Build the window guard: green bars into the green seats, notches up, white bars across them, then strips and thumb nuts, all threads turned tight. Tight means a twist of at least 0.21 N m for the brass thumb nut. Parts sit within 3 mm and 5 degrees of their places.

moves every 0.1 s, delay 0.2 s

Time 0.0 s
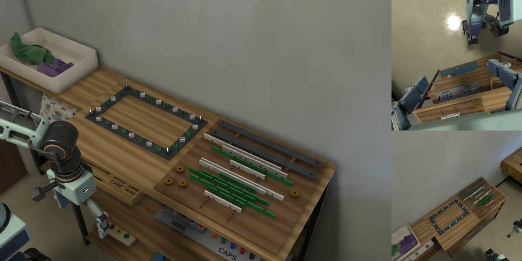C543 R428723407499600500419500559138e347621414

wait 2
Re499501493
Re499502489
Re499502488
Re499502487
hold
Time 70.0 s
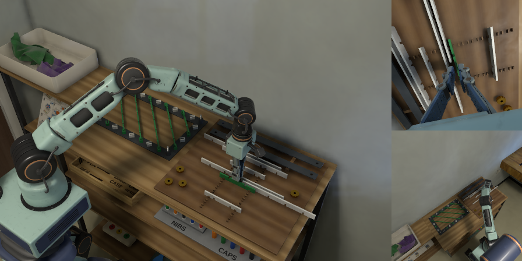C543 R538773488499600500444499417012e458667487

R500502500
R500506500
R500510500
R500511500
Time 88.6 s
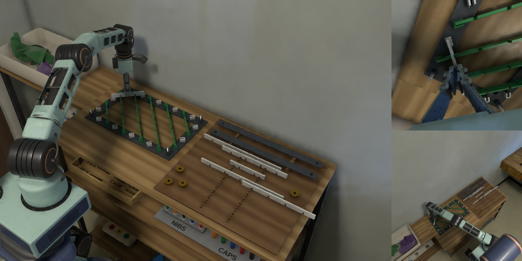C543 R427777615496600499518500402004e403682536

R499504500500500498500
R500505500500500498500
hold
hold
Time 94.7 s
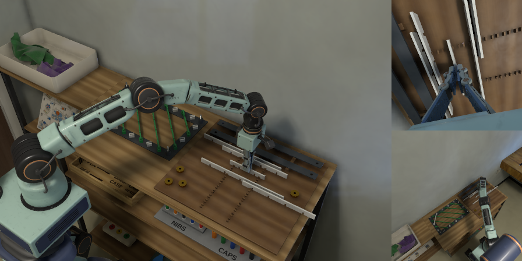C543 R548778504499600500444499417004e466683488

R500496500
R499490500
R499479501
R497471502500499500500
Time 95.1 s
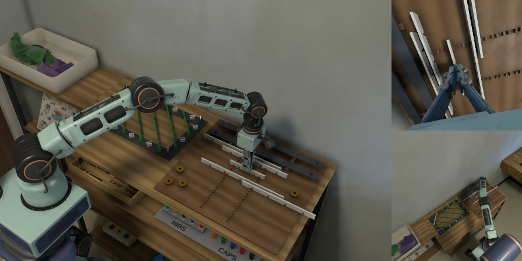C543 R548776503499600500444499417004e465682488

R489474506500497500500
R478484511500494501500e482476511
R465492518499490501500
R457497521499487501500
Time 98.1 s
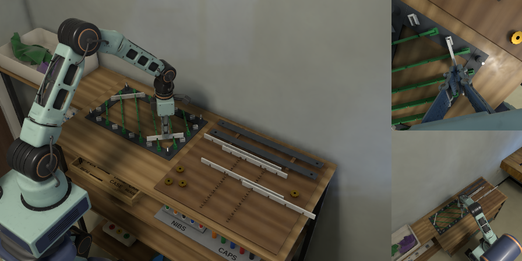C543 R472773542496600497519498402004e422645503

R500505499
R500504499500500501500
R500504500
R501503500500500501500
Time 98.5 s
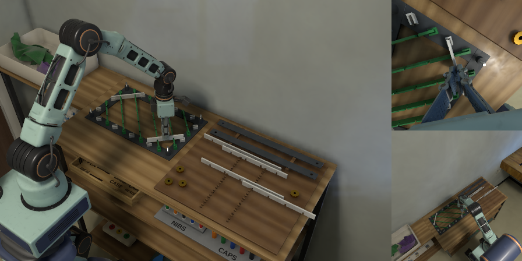C543 R472775542496600497519498402004e423646504

R501502501
R501502500
R500504500500500498500
R499505500
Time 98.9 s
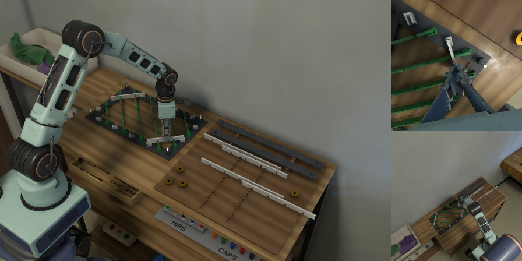C543 R472776542495600497519498402004e424647504

R499504500500500498500
R500504500501500498500
R500504500501500498500
hold
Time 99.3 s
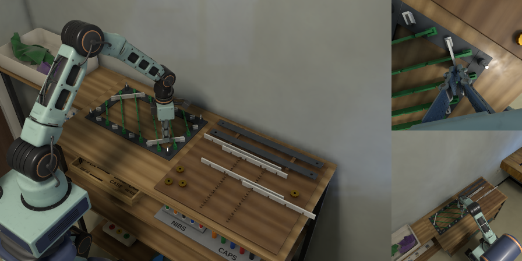C543 R472778542498600498519498402004e423647505

hold
hold
R500502500500500500510
R500502500500500500506
hold
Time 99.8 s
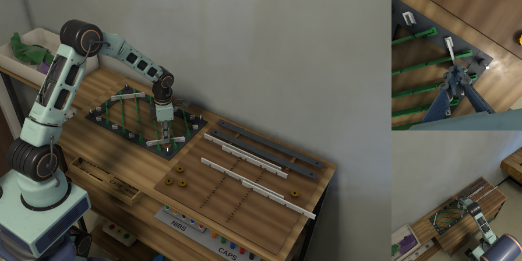C543 R472779542500600499519499402005e423647505

hold
R500497500
R500493500
R501485499
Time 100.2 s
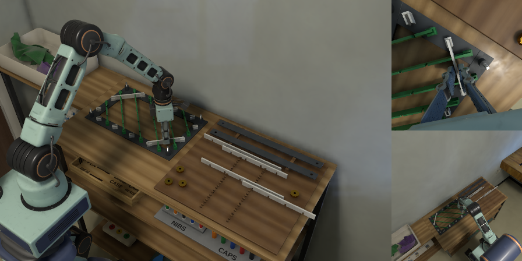C543 R472779542500600499519499402012e423647505

R502476498499501500500
R510476493500504500500
R522484485500508500500e504497493
R533493476500511501500e512503495
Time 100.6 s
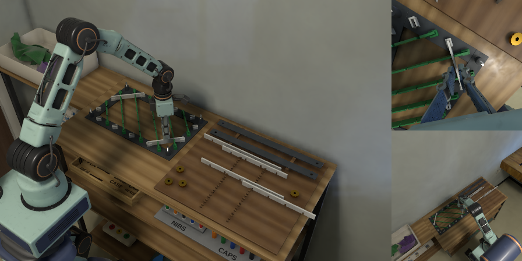C543 R474770541500600498517498401012e421643501

R539498473500513501500
R542500470500515500500
R544500470500515499500
R543500470500515499500
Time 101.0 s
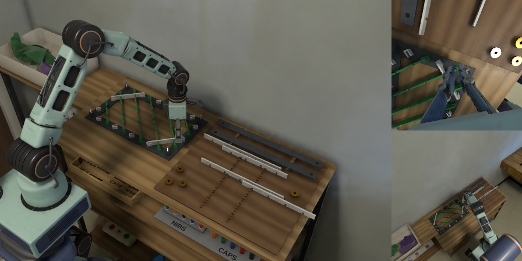C543 R490768529499600498497498400012e428645499

R544501469500515500500e523513495
R544500470500515500500e524515495
R543500471500515499500e524515493
R543500470500515499500e525517492
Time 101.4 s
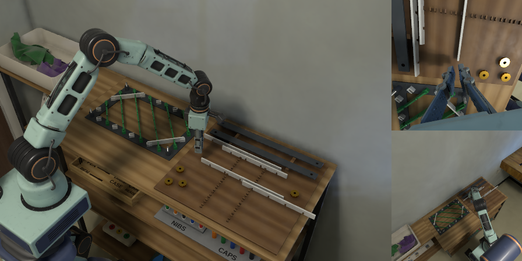C543 R509768516498600499474498403012e439651496

R543500470501515500500e526519491
R541500471501514500500
R538500473500513499500
R529503480500510499500
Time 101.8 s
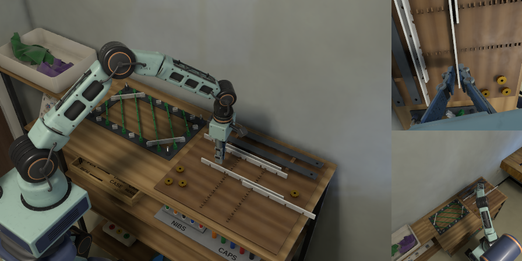C543 R527768503498600500453499412012e450660492

R516507489500506499500
R507510496
R502510499
R501508500
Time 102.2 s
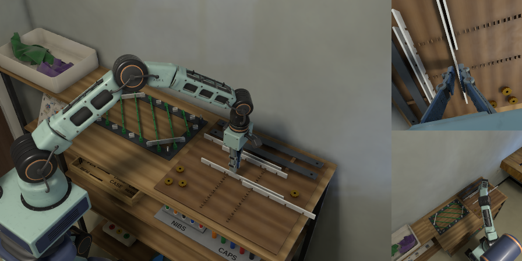C543 R536771497499600500444499417012e457666489

hold
R500500500
hold
hold
R500503500
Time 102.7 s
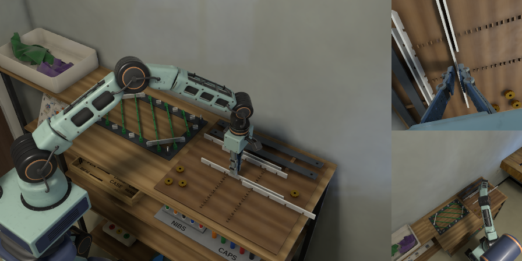C543 R536773497499600500444499417012e457666489

R500506500
R500509500
R500510500
R499509500
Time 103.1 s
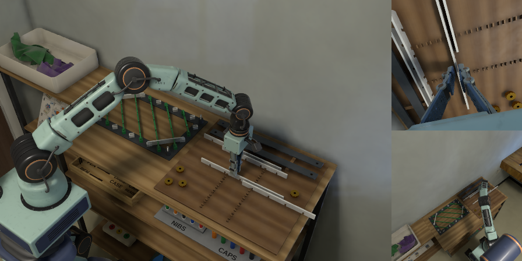C543 R536775497499600500444499417012e458667489

R499507500500500500488
R500504500
R500502500
R500501500
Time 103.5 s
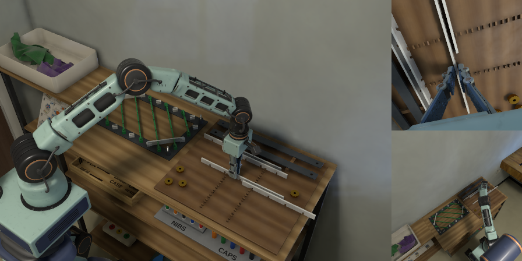C543 R536778497499600500444499417005e458669489

hold
hold
hold
hold
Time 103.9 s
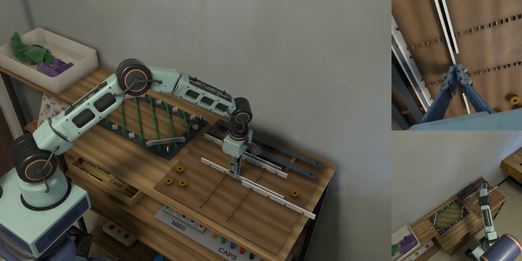C543 R536778497499600500444499417004e458669489

R500497500
R500490500
R500478501
R498470502
R490473509500498500500e486484505
R480483517500496500500
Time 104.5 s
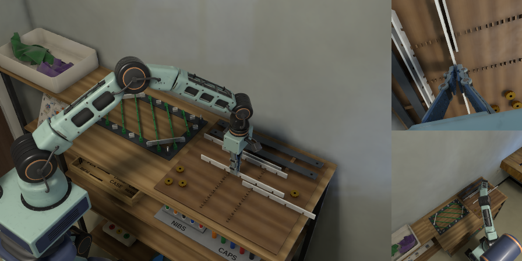C543 R536771497499600500444499417004e456665488

R470492526500493500500
R463497531500492500500
R459499534499491500500
R458499535499491501500
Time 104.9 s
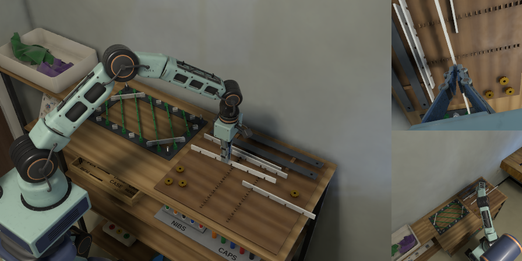C543 R524766507499600500452500412004e447656493

R459499535500491501500e474488513
R459500534500491501500e474489513
R458499534500491500500e475489511
R458499535500491500500e476490510
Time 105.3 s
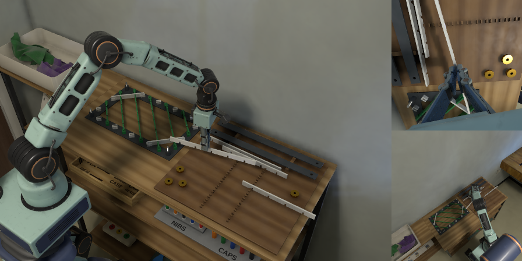C543 R506766523499600499465499406004e435651499

R458499535500491501500e478493509
R459499534500491501500e479494509
R459500534500491501500
R458500535501491500500
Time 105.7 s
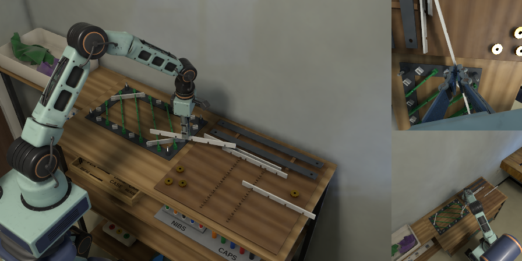C543 R488766538499600499478498402004e425647503

R458499535500491500500
R458499535500492501500
R458499536500491501500e480502511
R459500534500491500500e479503512
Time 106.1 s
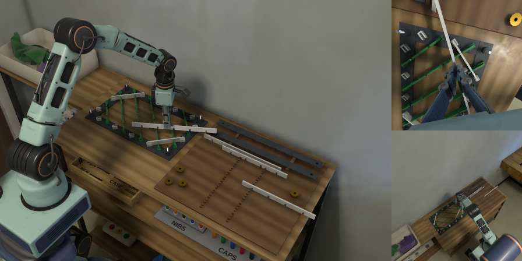C543 R469766554498600499491499400004e417646507

R458499535501491500500e480503511
R458499535501491500500
R459499534500491500500
R459499534500491501500
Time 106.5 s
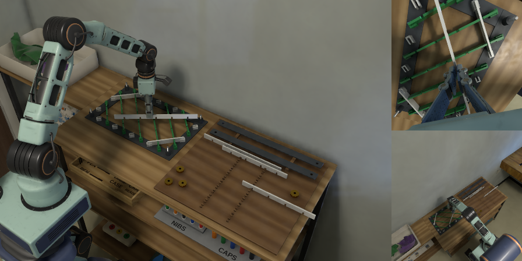C543 R452766569499600499505499400004e408647512

R464500530501492500500
R471501524501494500500
R482506515501496500500
R492512506
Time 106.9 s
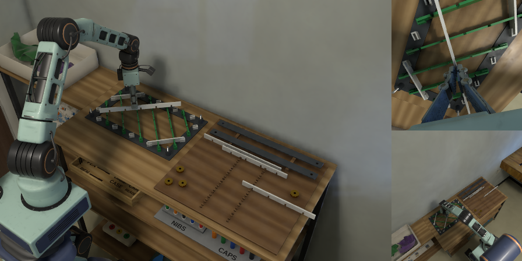C543 R436766582499600499517499401004e402651517

R498512501
R500509500
R501505500
hold
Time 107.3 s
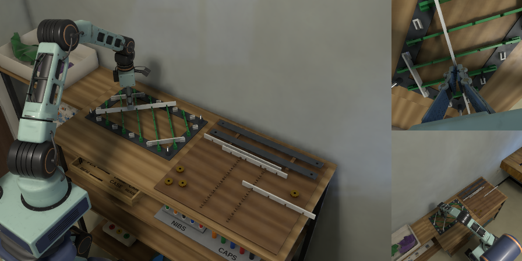C543 R434772584498600499518499402004e402653519

hold
R500499500
R500499500499500500500
R499500500498500500500
R499501499498500499500
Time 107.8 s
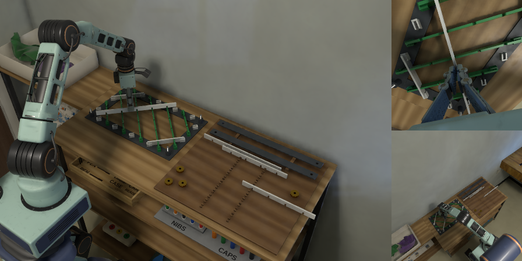C543 R434772584498600499518499402004e402653519

R499503500e495503504
R500504500e497503504
R500504500500500501500e501504504
R501504500
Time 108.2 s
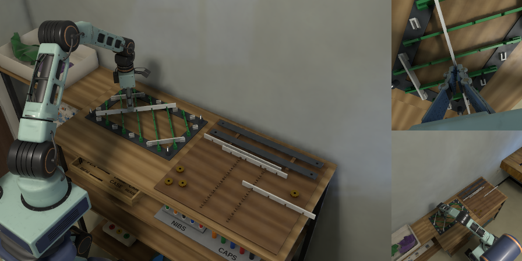C543 R434773584499600497518497402004e401655521

R501503500
R500503500500500501500
R501503500
R501503500499500501500
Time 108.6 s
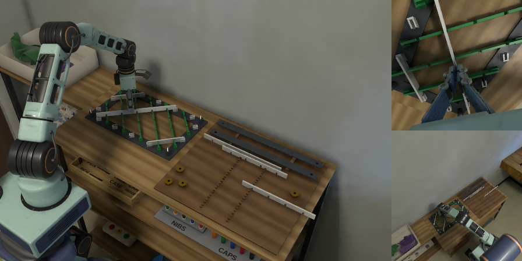C543 R434775584498600497518497402004e402656522

R500504500
R500504500500500499500
R500503500
R499503500501500498500
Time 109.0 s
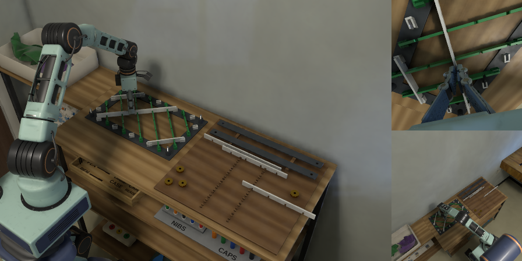C543 R435777584497600496518496402004e403657523

R500504499501500498500
R499503499500500498500
R500501500
hold
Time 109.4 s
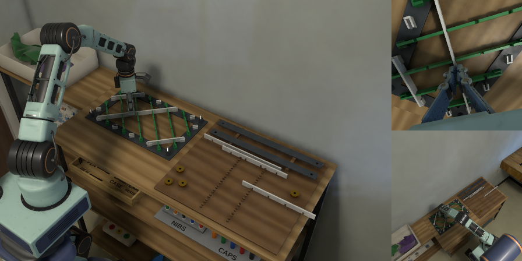C543 R434779584500600497518497402004e401657523

hold
R500499500500500500500
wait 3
R500500500500500500510
R500500500500500500506
hold
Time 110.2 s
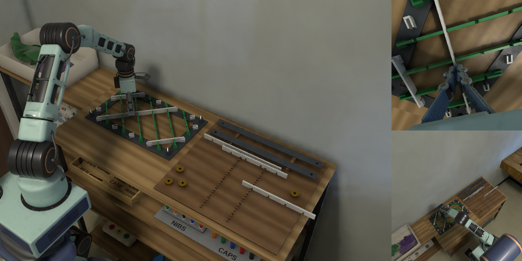C543 R434779584500600496518496402004e401657523

hold
R500499500
R500495500
R501488499
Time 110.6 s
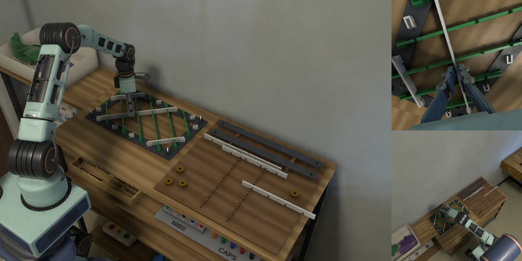C543 R434778584500600496518496402012e401657523

R503479498
R508476492500501500500
R519483483500504500500
R530492475500506500500
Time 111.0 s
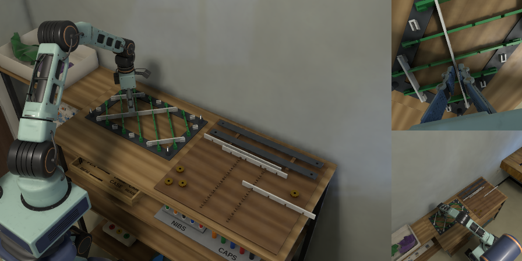C543 R436771582500600497518497402012e401653519

R538498470500506500500
R541499466500507500500e515492488
R541500465500508500500
R542500465500507499500
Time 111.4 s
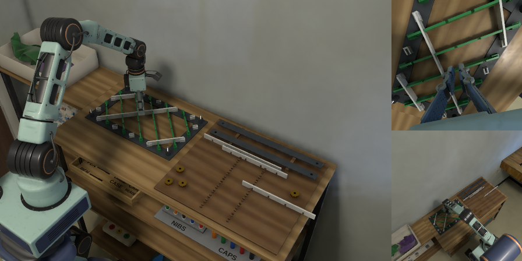C543 R451769570500600497508497400012e408649514

R542500466500507500500
R543500465500508500500
R541500466500507500500e518499491
R542500465500507499500e518501491
